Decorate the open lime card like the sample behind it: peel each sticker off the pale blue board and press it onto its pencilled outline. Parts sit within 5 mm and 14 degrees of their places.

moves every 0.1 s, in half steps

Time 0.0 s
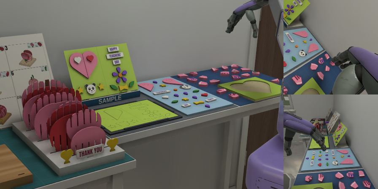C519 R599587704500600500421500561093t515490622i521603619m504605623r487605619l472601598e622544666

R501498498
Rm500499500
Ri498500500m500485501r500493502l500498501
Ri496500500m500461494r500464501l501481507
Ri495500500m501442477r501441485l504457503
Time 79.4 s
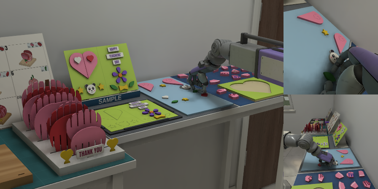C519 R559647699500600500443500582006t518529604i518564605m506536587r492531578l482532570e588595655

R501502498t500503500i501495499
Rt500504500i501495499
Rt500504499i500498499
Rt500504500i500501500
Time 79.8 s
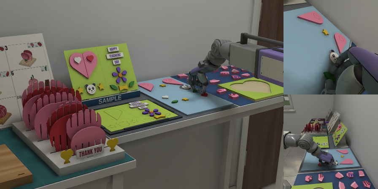C519 R559647699500600500443500582001t518532604i519560604m506536587r492531578l482532570e588595655

Rt500504500i499501500
R501498498t500504500
Rt500504499
hold
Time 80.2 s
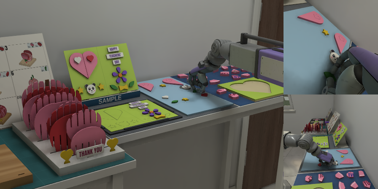C519 R559647699500600500443500582000t517536604i518561604m506536587r492531578l482532570e588595655

R500496500t500502500
Rt500500499i500497499m500500499r500500499l501500500
Rt501502498i501496498m500499497r500499496l501499497
Rt501503498i501495498m500498496
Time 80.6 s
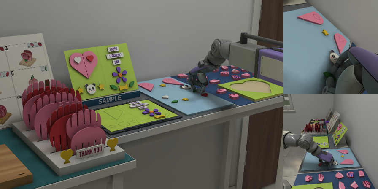C519 R559647699500600500443500582000t518537604i519560604m506536585r492531576l482532569e588595655

Rt501505497i501495497m500498496r500499496l502499496
Rt500506497i501494497m500498496r500499496l502500496
R503496499t500505497m500498496r500499496l502500496
R503488499i501495498m500499496r500499496l501499496
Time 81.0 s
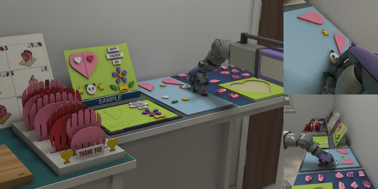C519 R559646699500600500443500582000t518537604i519559604m506533580r492530572l483531564e588595655

R497480494500502500500t500504497i501496498m500499496r500499496l501499496
R491474484500504500500t500504498m500499496r500499496l500499496
R480476465500508500500m500499496r500499496l500500498
R467484444500514500500t500503498i500497498r500500496l500501499
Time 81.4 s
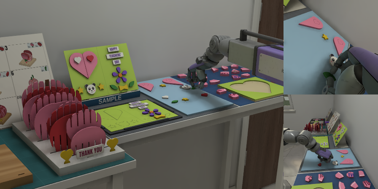C519 R556642694500600500446500584000t518537604i519560604m506532576r492528568l483530560e586592652

R454492425500518500500m500500498
R448496415500520500500m500501498
R445498407500520500500m500501499l501500501
R445498407499522502500m500501500l501500502
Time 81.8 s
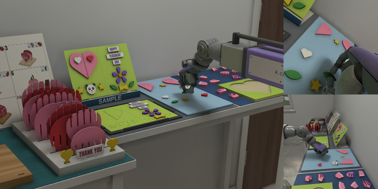C519 R545642677500600501459500591000t518536604i519560604m507533574r492529567l483531559e576591635

R444498406497522501500
R443498408498522499500m500500501r499501499
R444500406500522500500
R444500406500522500500
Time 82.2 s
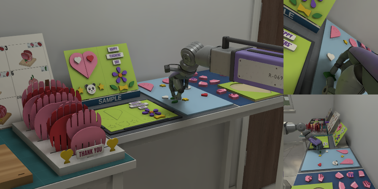C519 R534642659500600501473500596000t518536604i519560604m507533575r492529568l483531560e564591617

R444498409499522502500
R443498408497522501500
R444498409498522499500
R444500409500522500500
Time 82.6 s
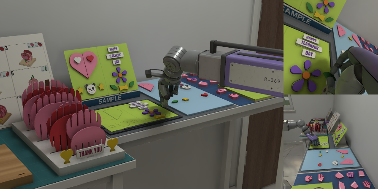C519 R522642640500600500489500599000t518536604i519560604m507533575r492530568l483531560e552591601

R447500413500520500500
R452504420497518501500
R461510434497516501500
R473516454499512502500
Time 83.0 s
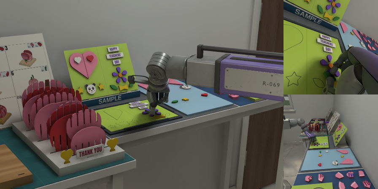C519 R513643625500600500501500600000t518536604i519560604m507533575r492530568l483531560e540592587

R485518474500506500500
R495518488
R499516497
R502514501
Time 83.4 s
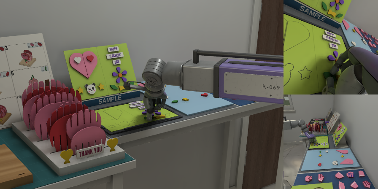C519 R511647623500600501503499600000t518536604i519560604m507533575r492530568l483531560e537595584

R504510502
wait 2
R502504501t499502499i500498500r500500499
Rt500501500i500499500r500500499l500500501
R502502501t500499500i500501500r499500500l499500500
R502496501r499500500l501500500
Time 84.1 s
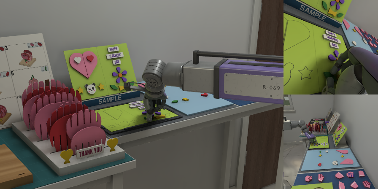C519 R511647623500600501503499600000t518536604i519559603m507533575r492530568l483531560e537596584

R502486501t500498500r500500499l501500500
R504478502t500497500i499502501m500500501r500500501l501500501
R509474512500494500500t500494502i499506502m500501503r500500504l500500502
R517474527500486500500t500494501i499507502r500501507l500499506
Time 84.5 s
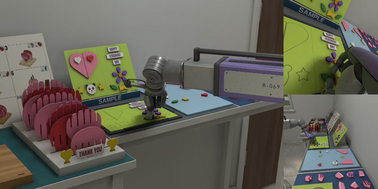C519 R512644624500600500502500600000t518533604i518562604m507533576r492529569l483531560e538593585

R529480552500476500500m500500507r500501507l500501508
R543488573499466502500t500498499m500501507r500502506
R552496589499458502500r500501503l500502504
R558498599500452500500m500501503l500501502
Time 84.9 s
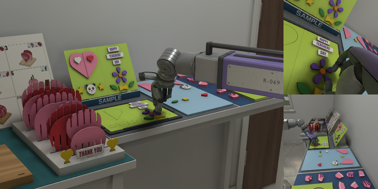C519 R519642636500600499480501598007t518528604i518567605m507534583r492531577l483531568e549591596

R561498603500448500500m500501503r500500501l500501502
R559498602502450501500m500501503l500501502
R554502595502454501500
R548510585502458501500m500502501l500500502
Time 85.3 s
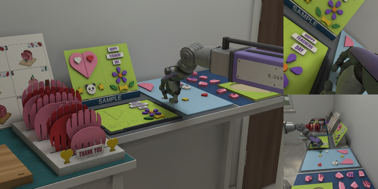C519 R530642656500600499448501586008t518528604i518567605m507535586r492531578l482532570e565591617

R538516564502468501500
R526518541502480501500l500500501
R515512519
R506504506500496500500
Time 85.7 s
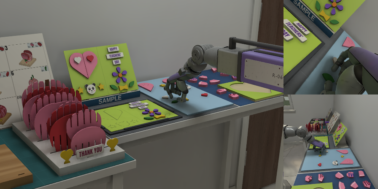C519 R536645666500600500435500576009t518528604i518567605m507537586r492531579l482532570e572594627

hold
hold
R500498500
R500502500t499503500i500497500
R500508500t499505500i500496500
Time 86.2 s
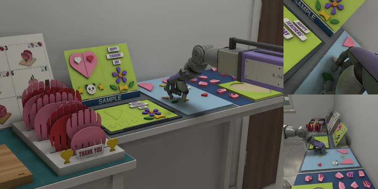C519 R536646666500600500434500575007t518529604i518566605m507537586r492531579l482532570e572594628

R500512500i501495499
Rt500503500i501495499
Ri501495499
R501500498t500501500i500496499
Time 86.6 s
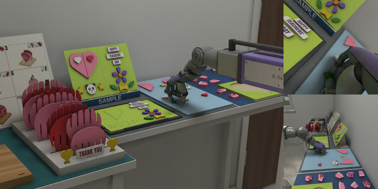C519 R536647666500600500434500575000t517534604i519560604m507537586r492531579l482532570e572595628

Rt500502500i500496499
R503498499t500503500i500501500
Rt500504500
Rt500504500
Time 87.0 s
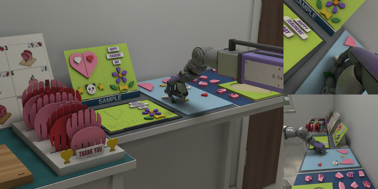C519 R536647666500600500434500575000t517536604i519561604m507537586r492531579l482532570e572595628

R500498500
R500496500t500501498i500497499m500499500r500500498
Rt501503497i501495498m500498497r500499496l501500497
Rt501505496i501493497m500498496l501499496
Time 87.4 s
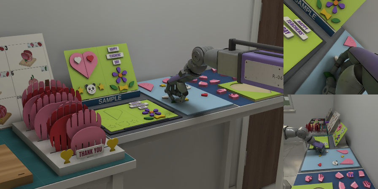C519 R536647666500600500434500575000t517537604i519560604m507535585r492531577l482532569e572595628

Rm500498496r500499496l502499496
Rm500498496r500499496l502499496
Rt501507497m500498496r500499496l501499496
Rt500506497m500499496r500499496l501499496
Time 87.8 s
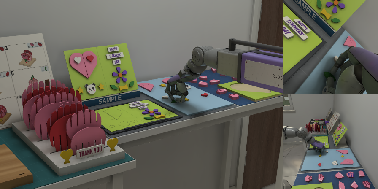C519 R536647666500600500434500575000t518537604i519560604m507533580r492530573l484531563e572595628

R502492501t500505497i501495497m500499496r500499496l501499496
R501484498t500504498i501496498m500499496r500499496l501500497
R498476483500492500500m500499496r500499496
R491474461500482500500m500499496r500499496l500501499
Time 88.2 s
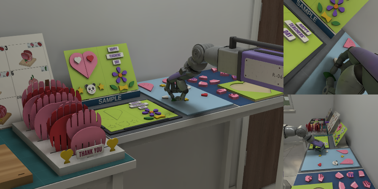C519 R535644664500600500432500573000t517537604i519559604m507532575r492529569l484530560e572593627

R484480432500468500500t500503498m500500497l500501499
R478488406500454500500r500500497
R474498388500446500500i500497498l500500501
R474504388499446502500m500501501r500501499l500500502
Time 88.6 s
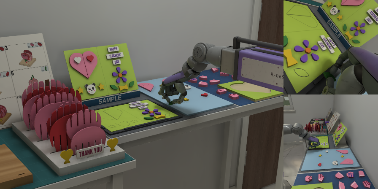C519 R531642646500600501413500549000t517536604i519559604m507532573r492528567l483531558e573591617

R478514413499458502500
R487520443499470502500
R493520471498484499500
R498516490m500500501l501500502
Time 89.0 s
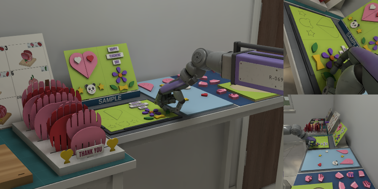C519 R528645635500600501405500533000t517536604i519559604m507533574r492529567l483531559e572594611

R501516498
R502514501499500502500
R502508501
hold
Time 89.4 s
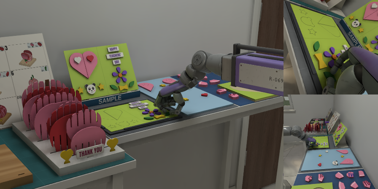C519 R528647635500600500405500532000t517536604i519560603m507533575r492529568l483531560e572595611

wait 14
Rt500503499i500498500r499500499
Rt500501500i500499500r500500499l500500501
R502500501t500499500i500501500r501500500l500500499
R502496501r501500500l501500500
R502488501l501500500
R502478501t500497500i499502501m500500502r499500501l500500502
R506474510500506500500t500494501i499506502m500502507r499500503l499501504
